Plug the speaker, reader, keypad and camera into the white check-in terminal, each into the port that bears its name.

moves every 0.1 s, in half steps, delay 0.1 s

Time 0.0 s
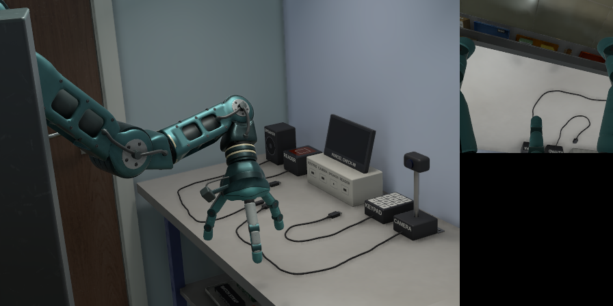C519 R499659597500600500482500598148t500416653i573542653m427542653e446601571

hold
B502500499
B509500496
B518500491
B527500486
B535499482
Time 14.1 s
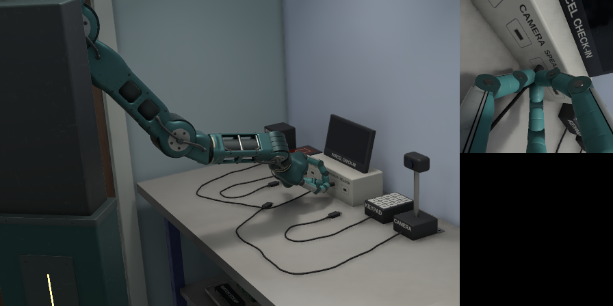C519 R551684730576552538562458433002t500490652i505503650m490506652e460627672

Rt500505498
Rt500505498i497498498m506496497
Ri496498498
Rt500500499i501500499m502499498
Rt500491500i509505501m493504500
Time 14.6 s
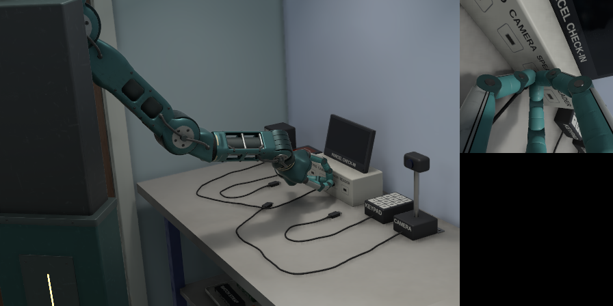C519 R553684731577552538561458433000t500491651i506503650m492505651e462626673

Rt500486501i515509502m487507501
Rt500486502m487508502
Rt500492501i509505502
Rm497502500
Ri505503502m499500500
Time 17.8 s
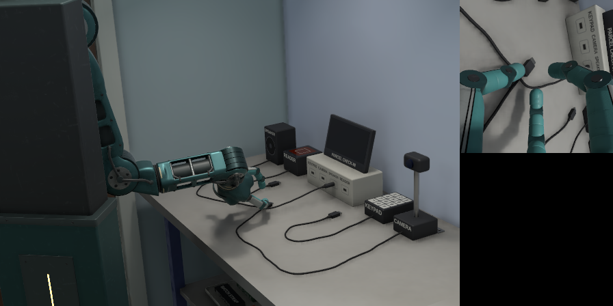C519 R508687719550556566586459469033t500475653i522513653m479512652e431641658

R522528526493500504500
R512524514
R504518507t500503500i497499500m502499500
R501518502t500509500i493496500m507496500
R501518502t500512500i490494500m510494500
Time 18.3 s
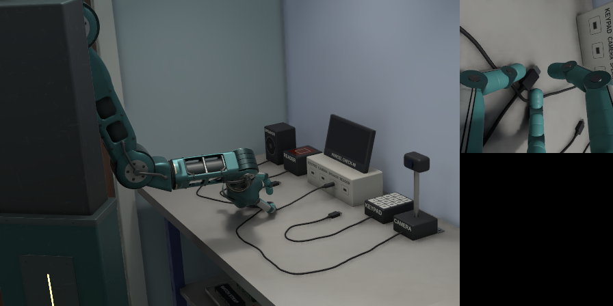C519 R511692723549559564587460471027t500480652i520511653m481511652e437640660

R501516502t500501500i497498499m502499500
Rt500506498i491495496m508495497
Rt500511495i487493493m514492493
Rt500512495i487492493m515491492
hold
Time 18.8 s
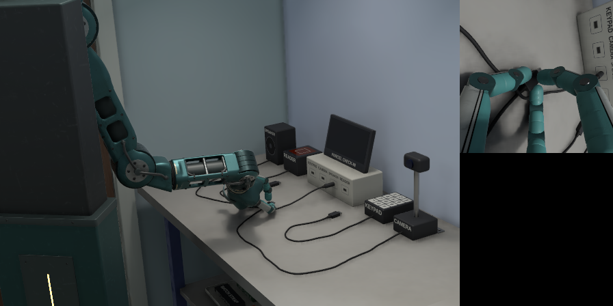C519 R512693723550558564586459470008t500485652i504502647m485508652e437640661

Ri497498499
hold
hold
R503496505499502503500
R512482511499504503500
R533470524498510501500
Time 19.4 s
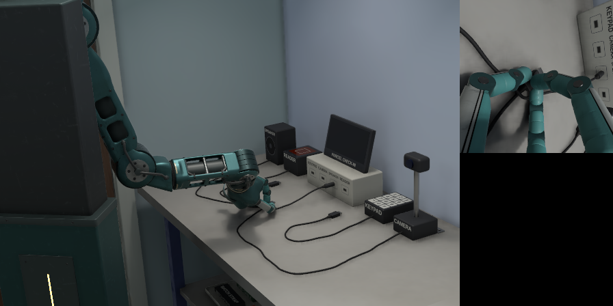C519 R513692724550559563586460469006t500484652i501501646m486508652e437639661

R551468533498516501500t500508497i504502502m510494496
R562472538500520500500t500505498i507504504m507496498
R565476540500522500500m507496497
R567480542498524501500
R567482542498522501500t500506498i501500500m508495496
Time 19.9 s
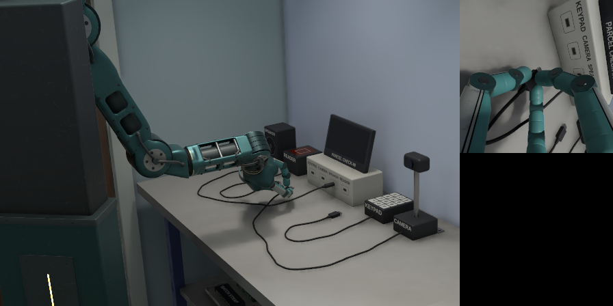C519 R528685733560560553580460455011t500484652i507504649m485509653e448635668

R560488537498518501500t500507497i498499499m510494495
R553494529500514500500t500508496i497498498m511494494
R542502523500508500500t500509496i496498498m512493494
R531504518500504500500t500510495i496498497m514492492
R518504509t500509496i498499499m512493494
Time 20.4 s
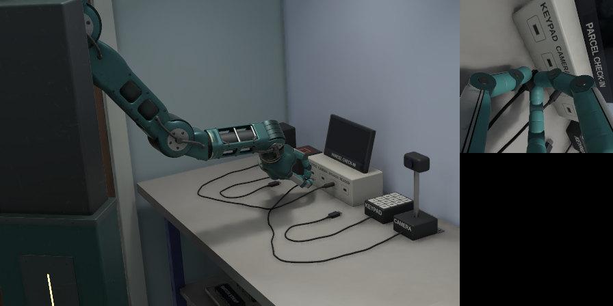C519 R541684740565561546575460447008t500485652i504502647m485509653e460626676

Rt500506498i503502502m508495496
Rt500505498i505503503m507496497
hold
R500500500t500507497i501500500m509495496
R507498503499504498500t500511495i495497497m514492493
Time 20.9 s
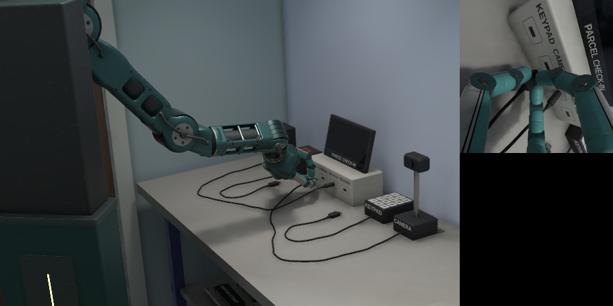C519 R542684741565561546575460447011t500484653i507504649m485509653e461625676

R513498508t500513494i492496495m516491491
R516498509499504498500
R514500507t500512494i497498498
R511500505
R511498505
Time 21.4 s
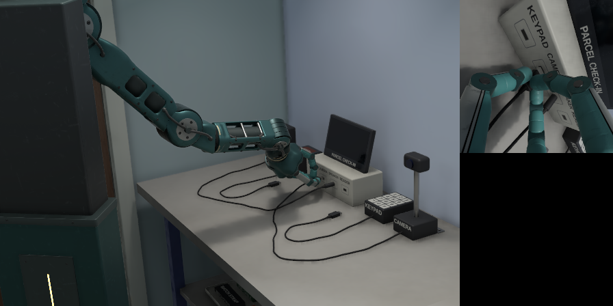C519 R545684742567560544573459445005t500485652i500500645m485509653e464623679

R508500504
R507498503t500512494m517490491
R504498502t500511495i501500501m515491492
R505498504t500513493i498499499m518490489
Rt500512494i499500500m517490491
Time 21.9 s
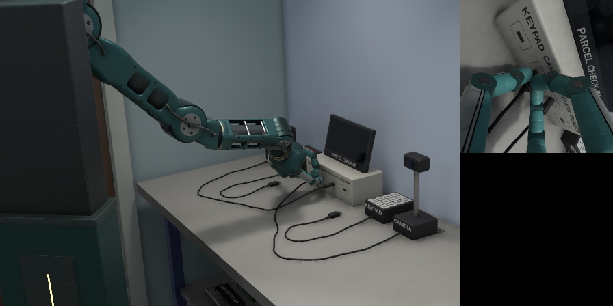C519 R547684743566561543573459445005t500485652i500500645m485509653e466621680

R507498503t500514493i497498498m519489489
R508498504t500516491i495497496m522487486
R511498505t500519490i493496495m525486484
R512496507t500520488i493496494m527485482
R512496507t500522487i491495493m529483479
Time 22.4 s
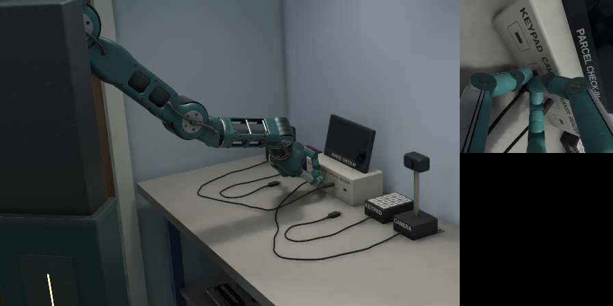C519 R547684743566561543573459445007t500485652i497498643m486508652e467619680

R512496507
R514496507
R517494508t500523487
R518494509
hold
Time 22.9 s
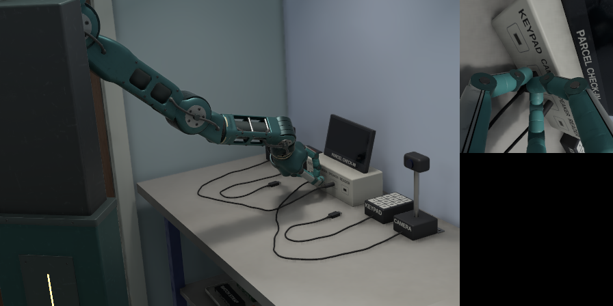C519 R548684744566562543574460445007t500486652i496498642m486508652e469616682

hold
hold
R513494506t500512494i496498497m516491491
R508494504t500499500i501500500m501500500
R503494501m499500500
R499494498501500497500t500499500i503502501m499500500
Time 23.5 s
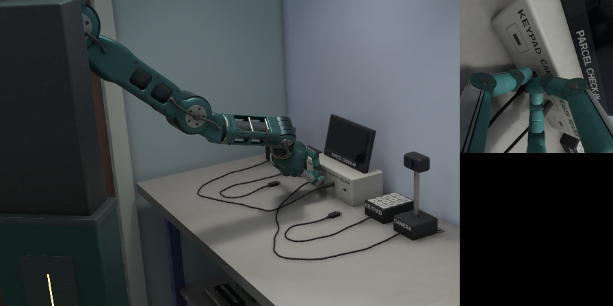C519 R548684744566561543573460445009t500485652i495497641m485509652e469617681

R489496495t500498500i503502501m499501500
R486490493t500498500i503502501m498501500
R478478488t500492500i514508506m494504500
R471466488t500494500i518510508m495503500
R451464492502500499500i517510508m497502500
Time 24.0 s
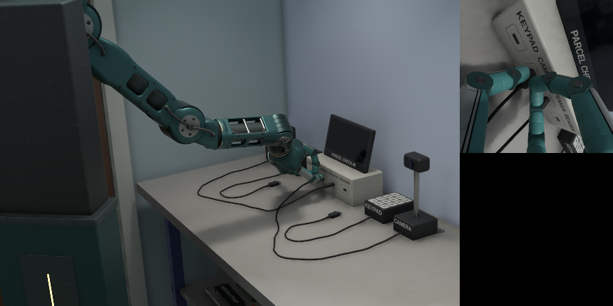C519 R545680742567561543573459445016t500478652i504503645m481511653e461625677

R436470502502502496500t500499500i512507505
R420490517504502495500t500499500
R413508532506502494500i504502501
R410520538507502493500
R411524540506502491500
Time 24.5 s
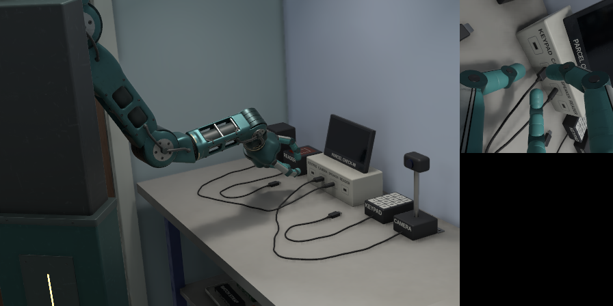C519 R527677746569557544571458443031t500476652i520511652m479512653e443636673

R415524538506502491500
R422520535506502494500
R440516526504502495500
R457512519505500497500
R479506509
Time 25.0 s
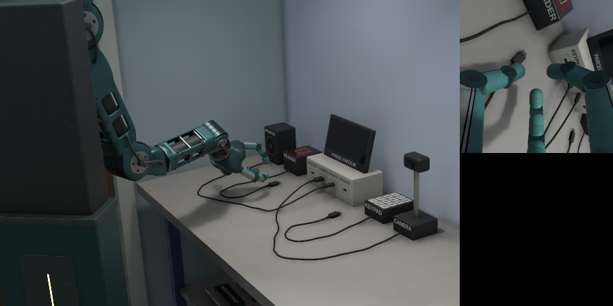C519 R508682754574551545567456440032t500476652i520512652m479512653e431640670

hold
R501498502500500500500
R500500500
hold
R503502501
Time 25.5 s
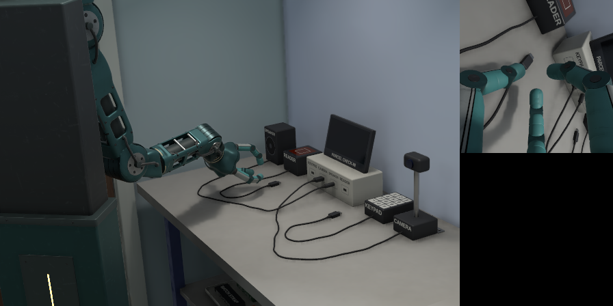C519 R506682755574550546567457439032t500476652i520512652m479512653e430640670

R514508507
R527518516
R537526523
R541530526
R537530523
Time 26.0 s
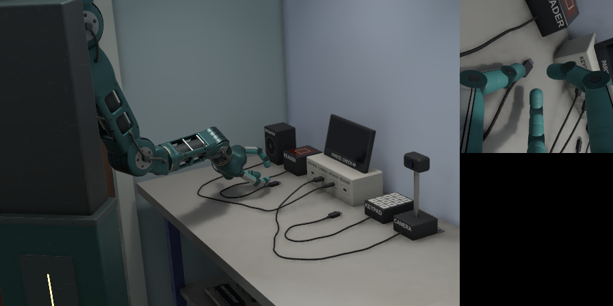C519 R513687759574550546567457439032t500476652i520512652m479512653e437637676

R528528517
R517524511
R508520504t500502500i499499501m503498500
R503518501t500508500i494496501m508496500
R501516502498500501500t500512500i490494500m510494500
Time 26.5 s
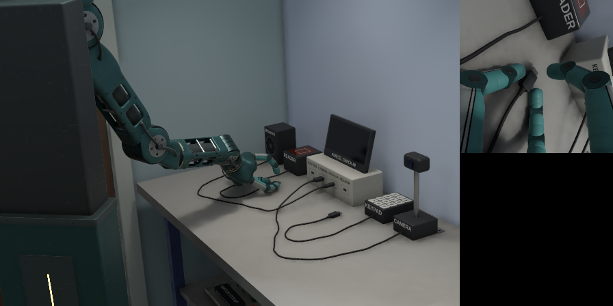C519 R517692762574549546567457439026t500479652i519511653m482510652e443633681

R500516500t500502499i496498498m503498498
R498512501498500501500t500504497i492496495m507496495
Rt500508495i490494493m512493492
hold
Rm511494495
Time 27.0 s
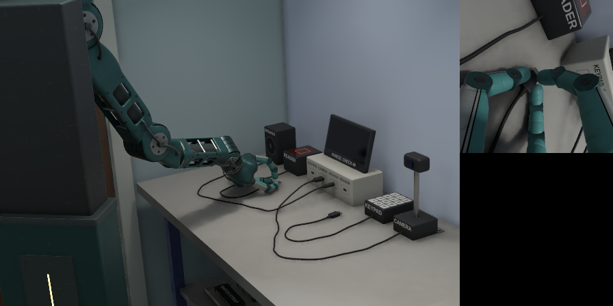C519 R518693762574549545566456439010t500483651i507504647m487508651e443633682

Ri498499499
hold
hold
R499492496
R503472491
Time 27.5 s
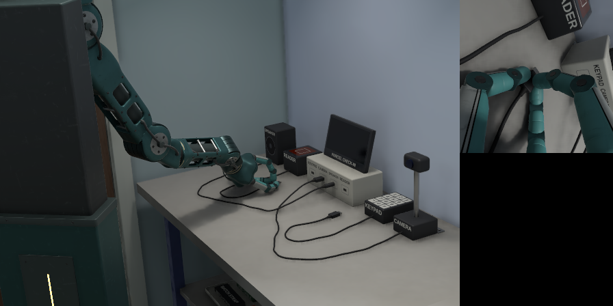C519 R517693762574550545567456440008t500483651i504502646m487508651e443633682

R512446485500502500500t500507497i502501502m508495496
R513436477t500504498i506503503m504497498
R522436461500502500500t500503499i507504504m503498499
R533450445500504500500
R545470431500504500500
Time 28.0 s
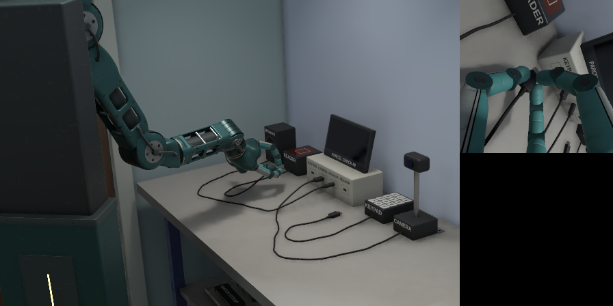C519 R523679754574550544566456438014t500482652i510506649m486508652e441636675

R552490422500504500500m504497498
R555498417500504500500m504497498
R555500417500504500500m504497498
R556500415500504500500m504497498
R554500416500504500500
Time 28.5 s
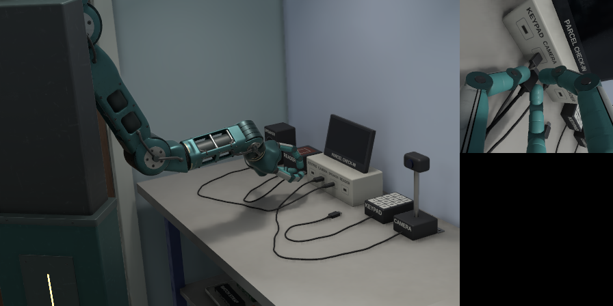C519 R537677733576551542564457436014t500482652i511506650m486508652e445636668

R555502417498506501500
R555506425
R554516445500504500500
R548528471
R538530492
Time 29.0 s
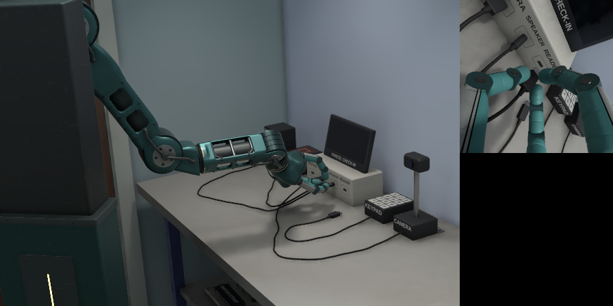C519 R550681716577551539562457434014t500482652i511506650m486508652e455632665

R527528504497502499500t500504498i499499499m504496497
R513518506m504497498
Rm503497498
Rm503497498
R500498500t500503499m503497498
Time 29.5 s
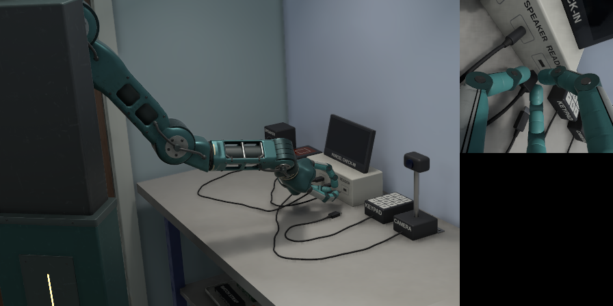C519 R554684717577551538561456434014t500483651i510506649m486508652e459629666

Rt500504498m505496497
R508500504501500502500t500508496i494497497m510493494
R513498508t500510496i492496496m512492494
R516496509t500510496m512492494
R514500507m511492494
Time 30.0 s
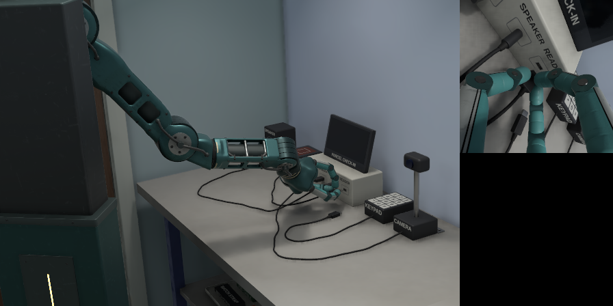C519 R556684718577552538562457434008t500483651i503502646m486508651e462627667

R513500506m511492494
R511500505m511492494
R508498504
R507498503
R507498503t500512494i497498498m515490491
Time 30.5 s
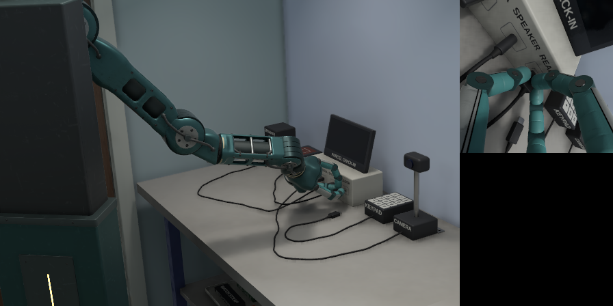C519 R558684719577552538562457434007t500483651i502501645m486508651e466624668

R507498503t500515492i494497496m518488489
R508498504t500517491i492496495m520487487
R509498503500500500500t500519490i492495494m523485484
R509498503t500521488i492495493m526484481
R509498503t500522487i491495492m527483480
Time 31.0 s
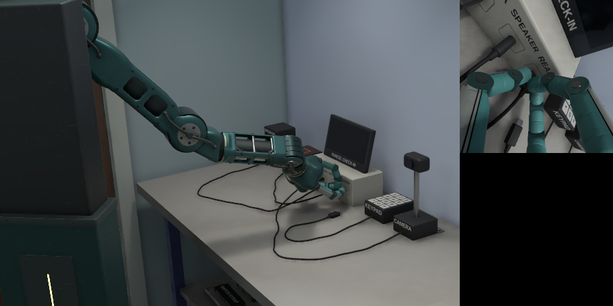C519 R559684720576552538562457434006t500484651i497498642m487508651e467623669

R511498505m527483480
R513496506m527483480
R513496506
R514494507
R517494508
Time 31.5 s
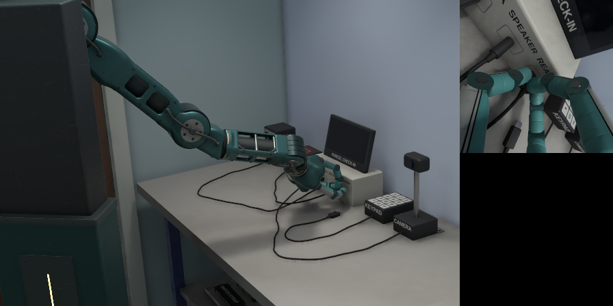C519 R560684720576553538562457434007t500484651i497498641m487508651e469621669

R520494508m527483480
R520494508i492496494m527483480
hold
hold
hold
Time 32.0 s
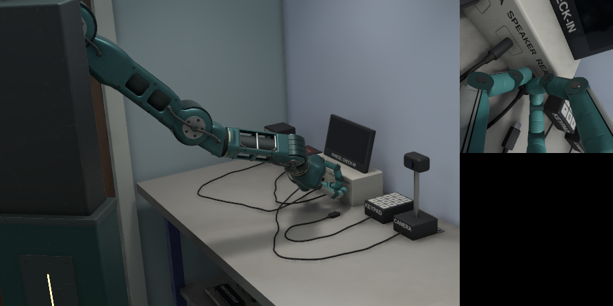C519 R561684720576553538562458434007t500487649i492495638m488507650e471619670

Rt500518489i498499499
Rt500518490i500500501
R509500506t500511494i507504506m519489488
R505500504t500499500i520512512m503498497
R504500502t500489503i529517515m492505502
R500498500t500488503i527515513m490506502
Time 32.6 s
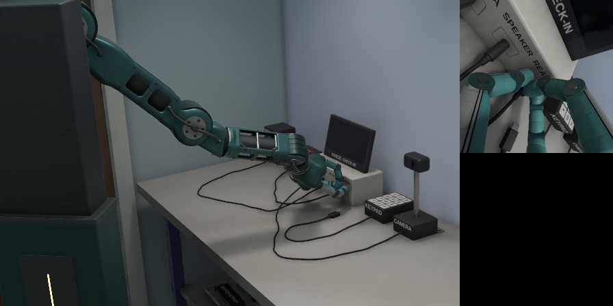C519 R561683720576552538562457434004t500487649i498499642m488507650e470620670

R494496499t500487504i519511508m489507504
R493486497i518511507m494504502
R488472493t500499500i518511506m499501500
R478464486t500502499i518510506
R466462470500498500500i515509504
